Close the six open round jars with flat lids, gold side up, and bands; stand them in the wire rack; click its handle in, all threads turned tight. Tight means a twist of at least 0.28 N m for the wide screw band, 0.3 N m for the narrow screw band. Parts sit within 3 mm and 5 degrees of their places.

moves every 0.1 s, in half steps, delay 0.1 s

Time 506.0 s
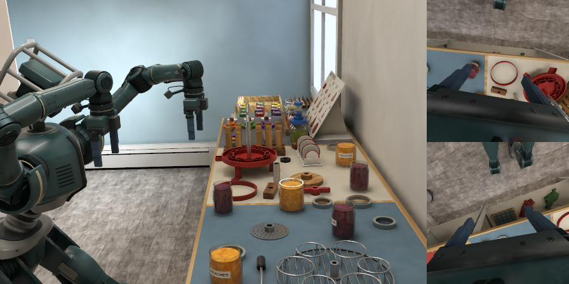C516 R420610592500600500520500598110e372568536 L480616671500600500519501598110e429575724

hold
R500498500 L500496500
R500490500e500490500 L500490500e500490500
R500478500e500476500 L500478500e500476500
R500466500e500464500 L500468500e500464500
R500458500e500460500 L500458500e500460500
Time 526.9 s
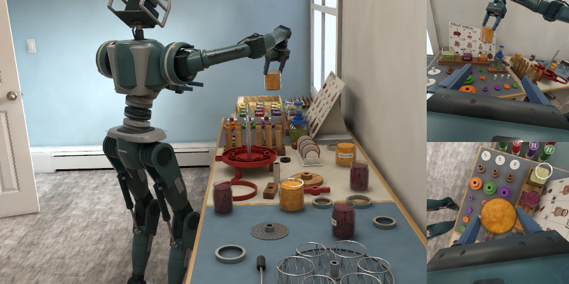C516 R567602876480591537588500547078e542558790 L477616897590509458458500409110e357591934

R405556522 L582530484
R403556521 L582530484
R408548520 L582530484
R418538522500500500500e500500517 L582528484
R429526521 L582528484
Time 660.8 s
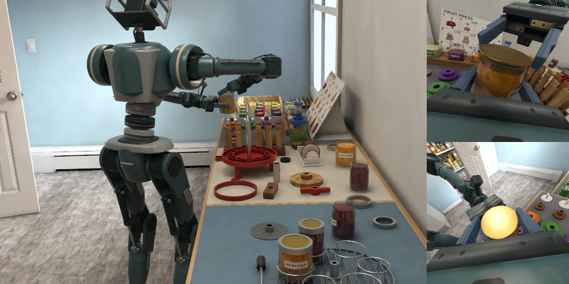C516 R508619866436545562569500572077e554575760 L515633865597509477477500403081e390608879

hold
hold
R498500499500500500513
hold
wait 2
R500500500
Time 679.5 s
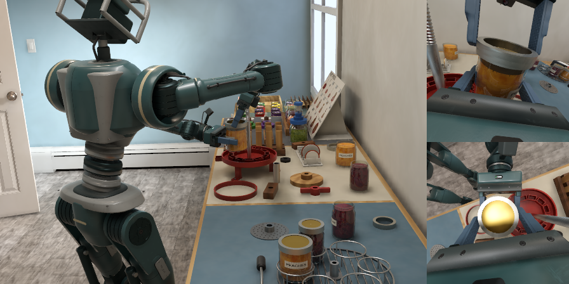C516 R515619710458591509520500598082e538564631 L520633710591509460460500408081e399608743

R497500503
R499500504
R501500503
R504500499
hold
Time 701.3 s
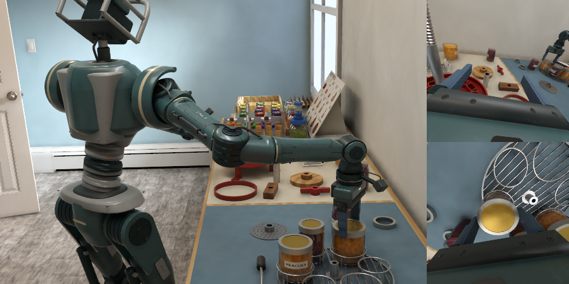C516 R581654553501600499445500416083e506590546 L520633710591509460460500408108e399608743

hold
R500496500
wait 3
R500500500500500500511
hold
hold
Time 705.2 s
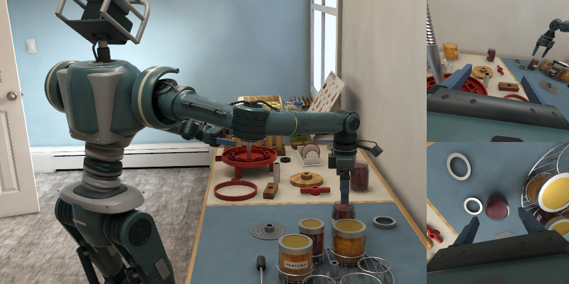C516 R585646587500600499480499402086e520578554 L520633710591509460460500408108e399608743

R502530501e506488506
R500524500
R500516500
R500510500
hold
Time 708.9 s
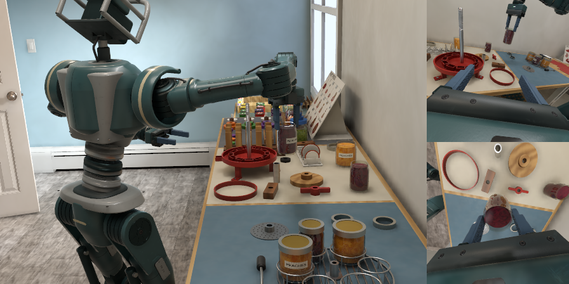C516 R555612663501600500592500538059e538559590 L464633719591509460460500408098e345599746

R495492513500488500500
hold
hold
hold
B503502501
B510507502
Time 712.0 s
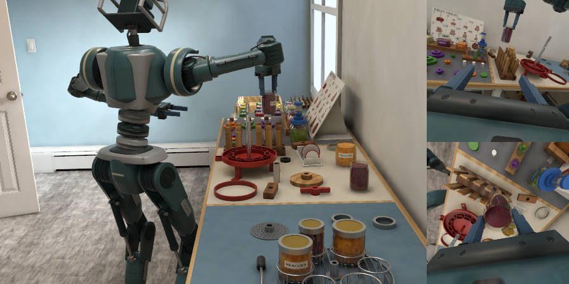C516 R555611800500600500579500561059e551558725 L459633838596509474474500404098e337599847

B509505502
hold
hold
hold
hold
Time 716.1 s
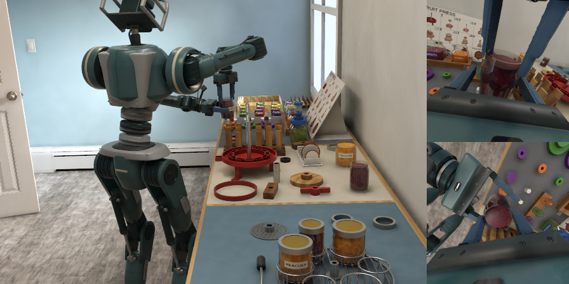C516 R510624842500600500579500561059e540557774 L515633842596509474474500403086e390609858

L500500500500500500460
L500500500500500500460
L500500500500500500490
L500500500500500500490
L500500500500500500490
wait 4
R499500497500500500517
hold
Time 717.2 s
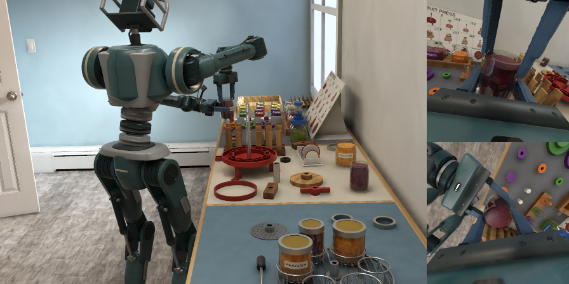C516 R510625842500600500579500561059e540557774 L515633842596509474474500403065e390609858

hold
R500498500
hold
hold
R500494500
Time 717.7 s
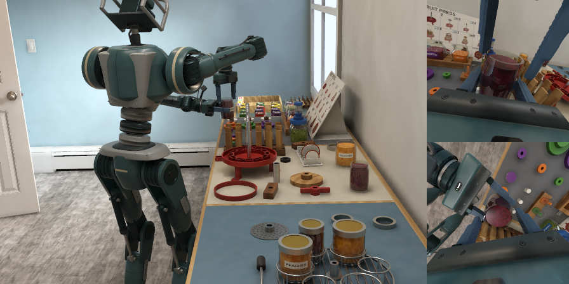C516 R510624842500600500579500561076e540557774 L515633842596509474474500403065e390609858

R500480500
R510464491498502499496
R527450478498504499500
R551458457499508497500
R578484436497512497500e532490428
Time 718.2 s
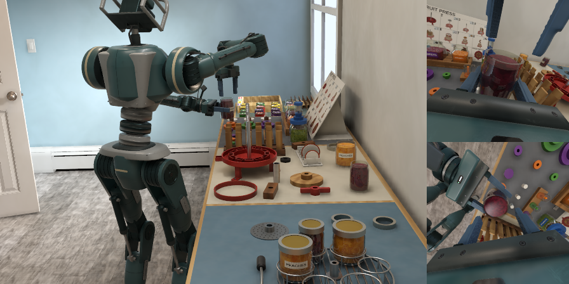C516 R513616839500600500580500560072e541554771 L515633842596509474474500403065e390609858

R593506423494514498500 L500498500
R598510420494514498500
R598512420495514496500
R596512421495516496500
R596512421492516497500
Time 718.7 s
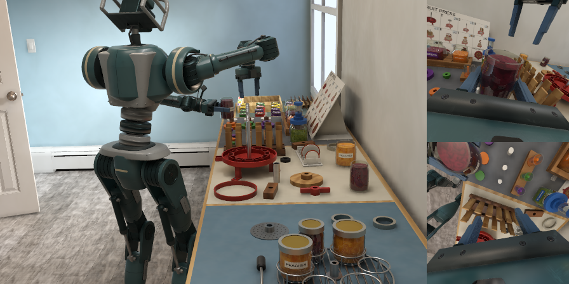C516 R538617818503600496587500549072e549556749 L515633842596509474474500403065e390609858

R596514421492516497500e508512429
R594518421493516495500e504512434
R592524420493516495500e502518439
R588534419492518497500e500522445
R584546419492520497500e498522451
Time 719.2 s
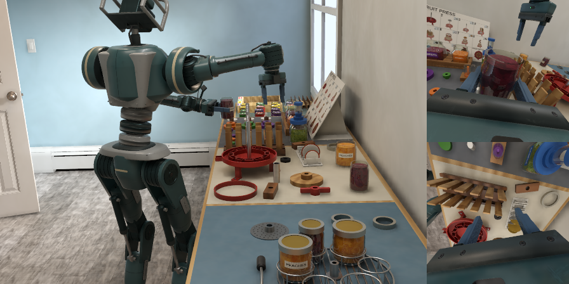C516 R563622797504599489594500535072e552560731 L515633842596509474474500403065e390609858

R579554422492522497500e498520463
R574562422491522497500
R567570424491524497500
R562578427491524497500
R556576433491522497500
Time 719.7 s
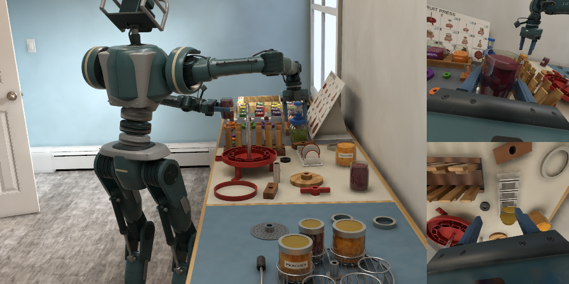C516 R583639776503598480599500515072e551566721 L515633842596509474474500403065e390609858

R547568440492520497500
R535552455494516498500
R523534470496510499500
R512516485498506499500
R504506495
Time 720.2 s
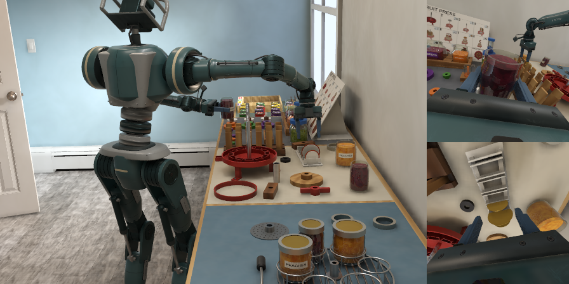C516 R593653764500597474600500500072e551571722 L515633842596509474474500403065e390609858

hold
hold
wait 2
R500508500
R498518499
R498534499
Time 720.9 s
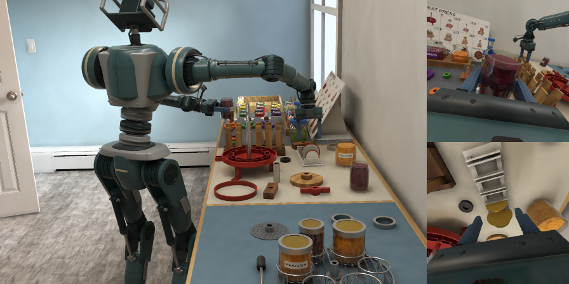C516 R593654763500597474600500500072e551571722 L515633842596509474474500403065e390609858

R498546499
R499546497
R501538498
R500528500
R500520500
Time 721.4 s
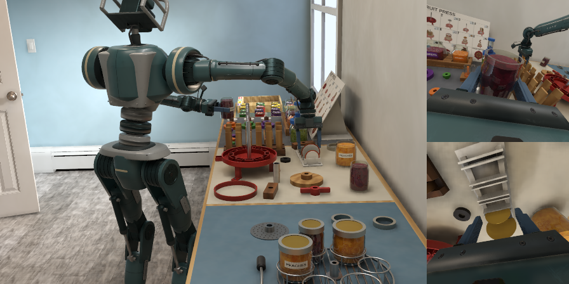C516 R593664763500597474600500500072e552574726 L515633842596509474474500403065e390609858

R500512500
R500508500500498500500
hold
hold
R500500500500500500484
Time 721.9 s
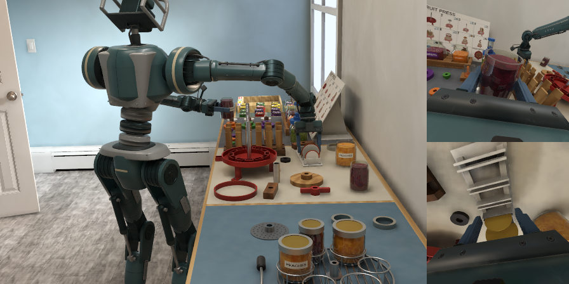C516 R593668763500597474600500501072e552576728 L515633842596509474474500403065e390609858

hold
hold
hold
R498498499500500500495
hold
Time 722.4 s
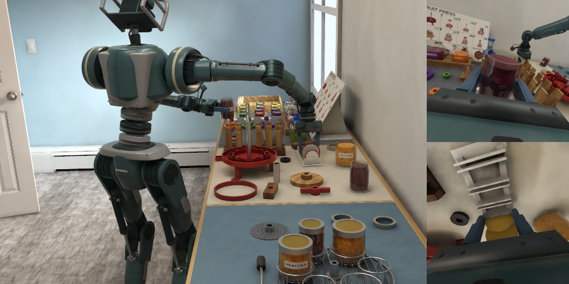C516 R593668763500597474600500501059e552576728 L515633842596509474474500403065e390609858

hold
R500500500
hold
R500498500
R500488500
R500474500
R498452499e502478484
R497434503502500501500
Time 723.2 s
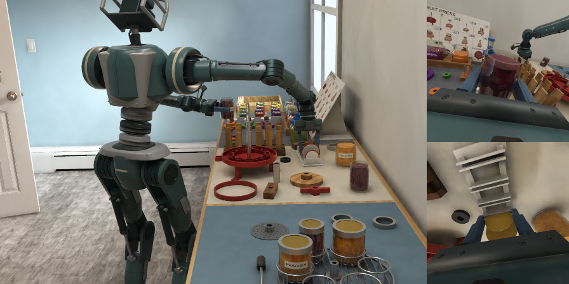C516 R592665763500597474600500501059e552575726 L515633842596509474474500403065e390609858

R491426518510496501500
R482426540519490500500
R470428568533484503500
R458428593545478505500
R453428604549474507500
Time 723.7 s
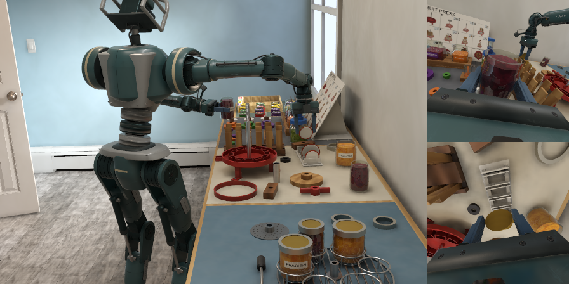C516 R589647772501599488600500508059e550569717 L515633842596509474474500403065e390609858

R448428605550474509500
R442430605552474514500
R432432601553472517500
R420436595553472519500e498494495
R409442589552472521500
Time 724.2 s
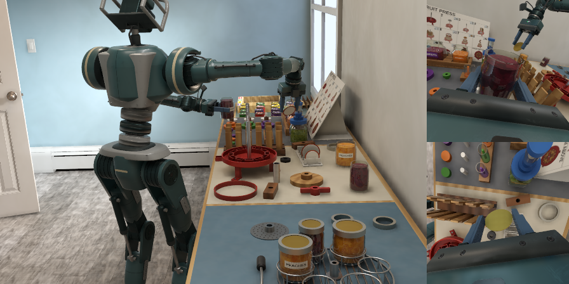C516 R574628799489594533595500532059e549569713 L515633842596509474474500403065e390609858

R399450581551472524500
R389458573550472526500
R382464564549472530500
R376470556546472531500
R378476550542474532500
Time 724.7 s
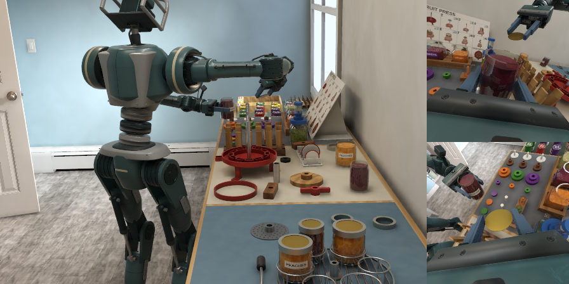C516 R547615820458565563584500555059e550570714 L515633842596509474474500403065e390609858

R385480548538478530500e509516535
R406492545527482525500
R427502540517488517500
R442512537509494510500
R451518536507496505500
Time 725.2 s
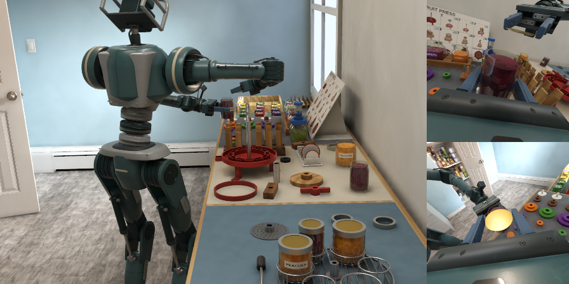C516 R520611833434533568572500569059e551574723 L515633842596509474474500403065e390609858

R461520533
R468520529
R478514520
R487510512
hold
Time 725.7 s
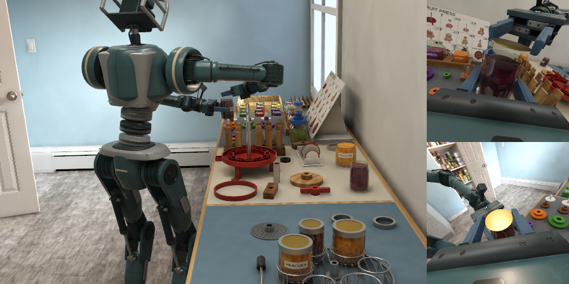C516 R510616841432529568571499571059e552578732 L515633842596509474474500403065e390609858

R497502501
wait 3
R500500500
R499504502
R497506501
R497508501
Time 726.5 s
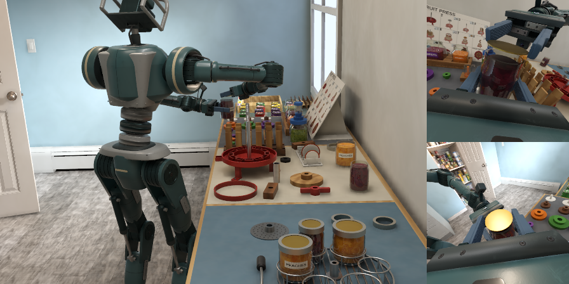C516 R509617842432529568571500571059e552579733 L515633842596509474474500403065e390609858

R497508501
R499506502
R500504500
hold
hold
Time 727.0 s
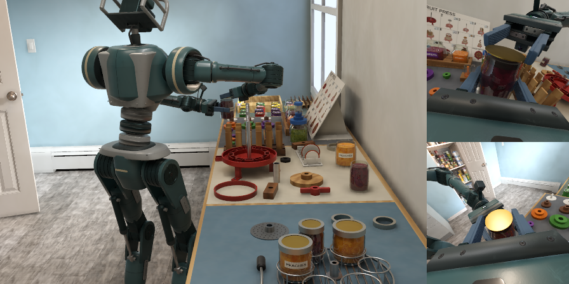C516 R509619842432529568571500571059e552580734 L515633842596509474474500403065e390609858

R500500500
hold
R500500500500500500513
hold
hold
hold
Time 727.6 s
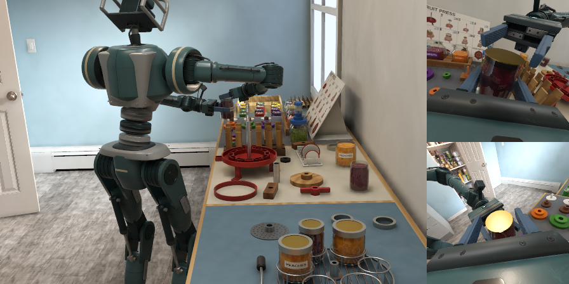C516 R509619842432529568571500571072e552580734 L515633842596509474474500403065e390609858

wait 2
R505490493
R513480488498500499514
R534476476489494490500e503458484
R554484468477488475500
R571506466464482458500
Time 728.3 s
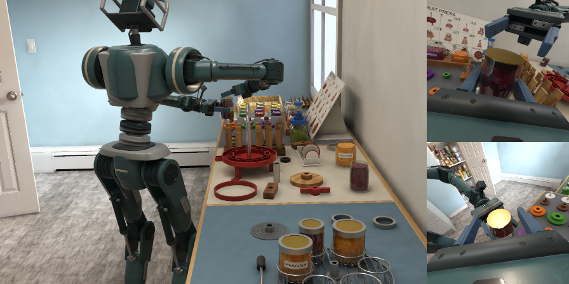C516 R514615838432536564569500573086e552576732 L515633842596509474474500403065e390609858

R580532465454478445500 L497498501
R589542466452478438500 L487498502
R592544467453478435500 L470498500
R592540467456476432500e489450562 L447498500
R592536467460476433500e486452559 L427498502
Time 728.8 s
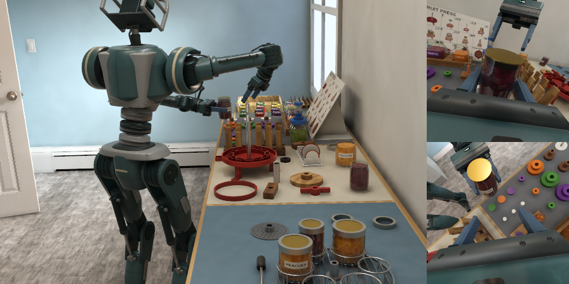C516 R536624829456585528553500585086e552562740 L511633842596509474474500403065e387609859

R584530472466478439500 L416498502
R570524476474482448500 L415498502
R548516483482488462500e495496521 L416498502
R529510491490492475500e499504510 L416498502
R514506496e501506504 L415498502
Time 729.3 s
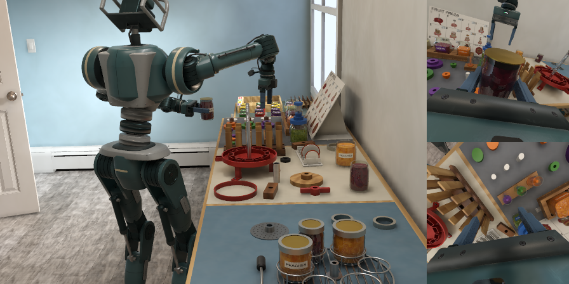C516 R555630823497600501539500592086e549554750 L489633843596509475474500403065e366608859

L415498502
L415498502
L416498502
L427498502
L440498502e450474485
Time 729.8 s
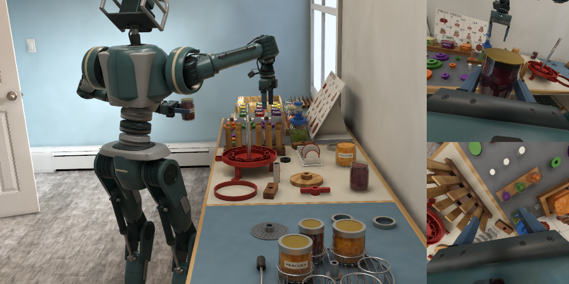C516 R556630823500600500538500592086e549555751 L466633843596509475474500403065e345603855

L458498500e467480491
L475498500
L489500500498500499500
hold
L500500500
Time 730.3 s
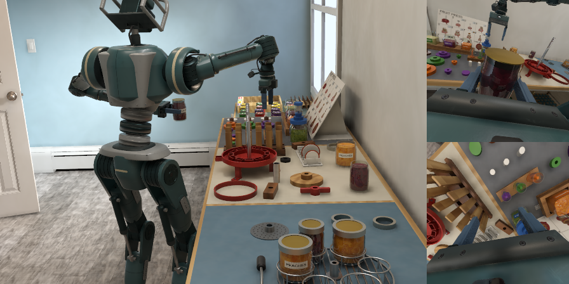C516 R556630823500600500538500592086e549555751 L458633844596509474474500403065e336599853

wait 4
L501496498
hold
hold
hold
B496498499
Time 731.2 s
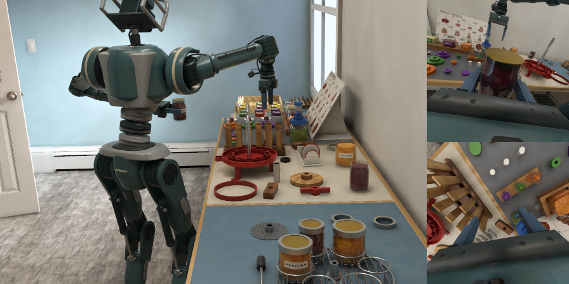C516 R556630823500600500538500592086e549555751 L458633843596509474474500403065e336599853

B487493495
B473486489
B461480483
B452476479
B448474478
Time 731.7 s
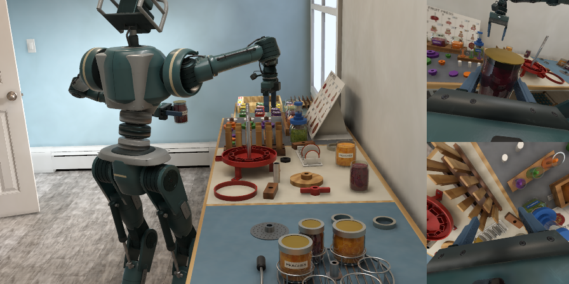C516 R558630804500600500542500591086e548555736 L461633828595509471471500404065e339599844

B448474478
B453476481
B463481484
B475487489
L500500506 B489494495
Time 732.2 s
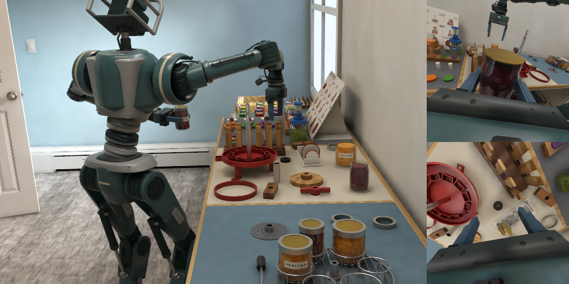C516 R559630766500600501548500588086e545555698 L464632797593509464464500407065e343600821

B493496497
B487491494
B475482488
B464475484
B456470481
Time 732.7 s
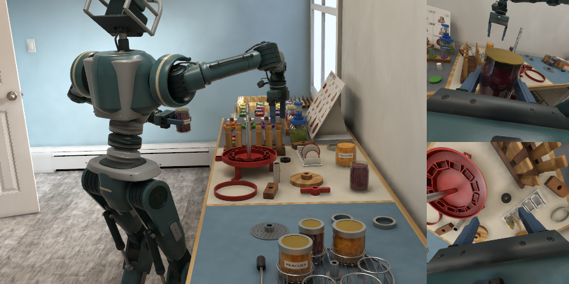C516 R560630753500600500550500586086e543555685 L466633786592509461461500408065e346599813

B453468479
L498498499 B454469479
B459472481
B466477485
B476484490
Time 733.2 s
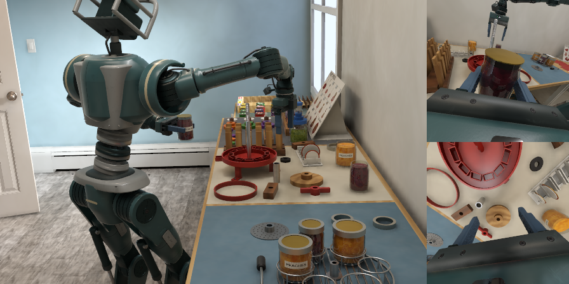C516 R561630713500600500557500582086e540555647 L470632753589509455455500411065e352599790

B488492495
B495496497
B493493495
B484485491
B475477487
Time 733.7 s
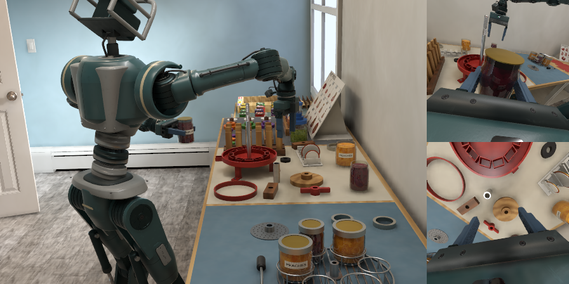C516 R561630702500600500558500581086e538555634 L471633745588509453453499412065e354599782

B468472484
B464469481
B462467480
B463468481
B466471483
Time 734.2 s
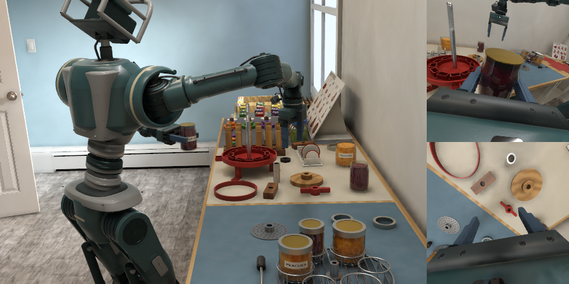C516 R562630668500600500564500577086e535555605 L475633717585509447447500415065e360599763

B471475485
B478481489
B487488493
hold
hold
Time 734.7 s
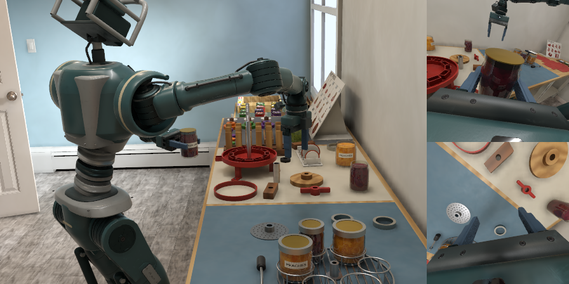C516 R561630645500600501567500574086e531555580 L476632697582509444444500417065e364599747

hold
hold
hold
hold
hold
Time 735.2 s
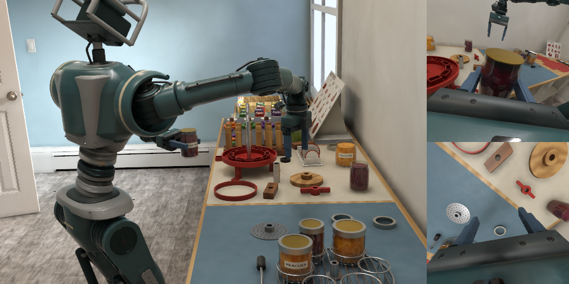C516 R561630646500600500567500574086e531555581 L476632698582509444444500417065e364599747

R509510486 L512498496
R523524472 L527498490
R541546449 L549498481
R554562432 L567500477
R562570422 L578498472
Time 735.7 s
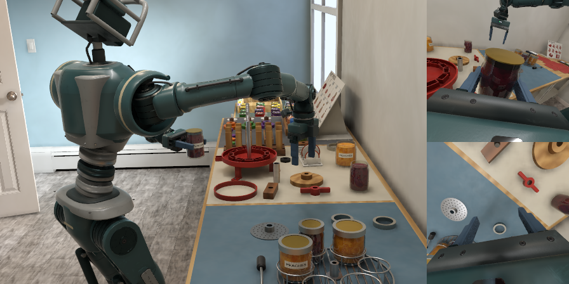C516 R567637639500600500567500575086e531558578 L483633696582509444443500418065e369602747

R562570420 L580498471
R562570420 L580498473
R562570422 L580500473
R557562429 L578500470
R547552440 L580498473
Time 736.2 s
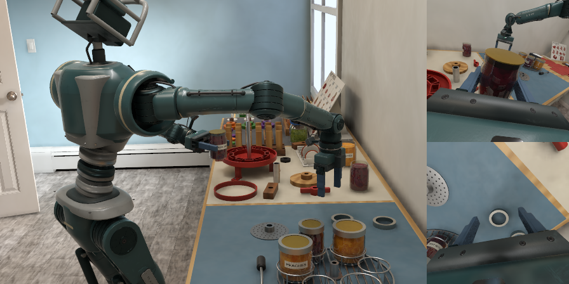C516 R583656618499600500567500574086e531569573 L505633688582508444443500418065e390608745

R532536458 L580498473
R519522475 L577498474
R510510491 L568498475
R503502497 L557496482e559490478
L539498486e541490485
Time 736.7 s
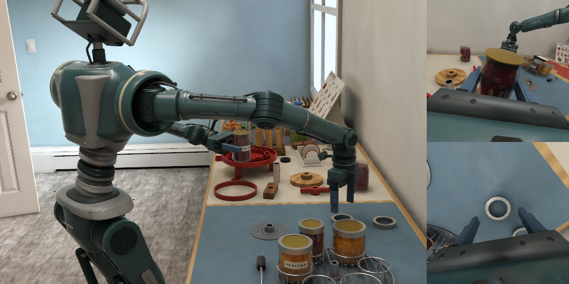C516 R590663610499600500567500574086e531576575 L525633681582508444443499418065e410610738

L524498493e525494490
L510500497e510500495
Le503500499
hold
hold
hold
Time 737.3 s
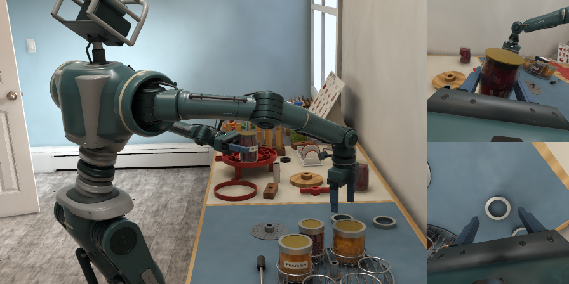C516 R590663609500600500567500574086e531576575 L529633680582508444444499417065e416608735

hold
hold
R499500502
L499498502
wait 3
R498512499
R497526501
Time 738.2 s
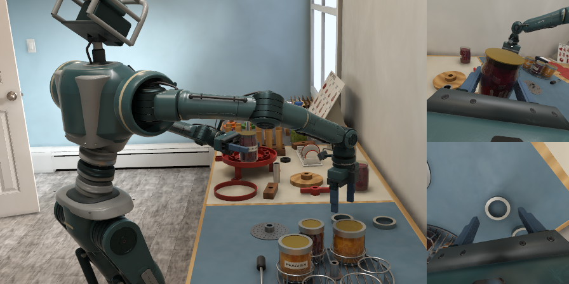C516 R590663610500600500567500574086e531576576 L529633680582508444444499417065e416608735

R499540502
R500544500
R500540500
R500530500
R500518500
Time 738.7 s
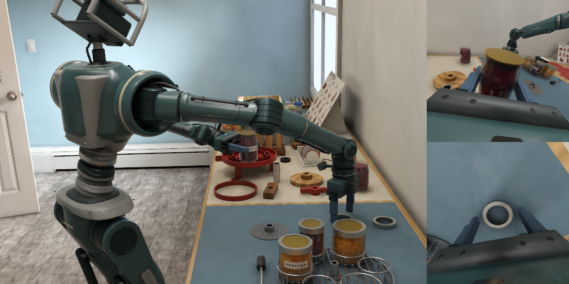C516 R590672610499600500567500574086e531582579 L529633680582509444444499417065e416608735

R500510500
hold
hold
R500500500
hold
R500500500501500498460
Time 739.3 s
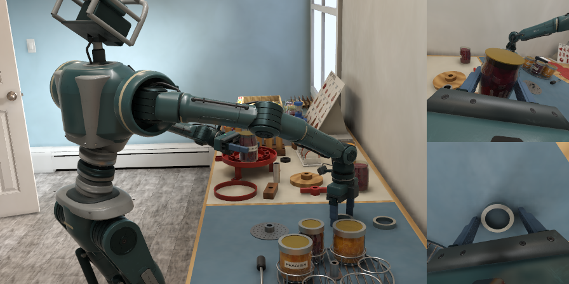C516 R590675610499600500567500574086e531584581 L529633680582508444444499417065e416608735

R500500500501498498460
R498498499500500500460
R498500499499500502460
R500500500500500500460
R500500500500500500490
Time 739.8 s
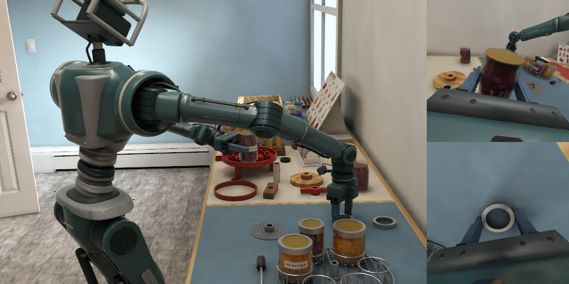C516 R590675610500600500566500575065e531583580 L529633680582508444444499417065e416608735

R500498500500500500490
R498484499500500500490
R497466503500498500500
R484442516500486500500
R470424532500474500500
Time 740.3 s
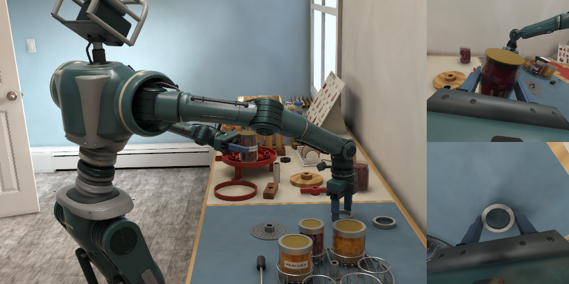C516 R589671610500600500565500576065e531581578 L529633680582508444444499417065e416608735

R450416552500458500500
R436418567499446502500
R429420575499440502500
R429420575500440500500
R429420575500440500500e500460511
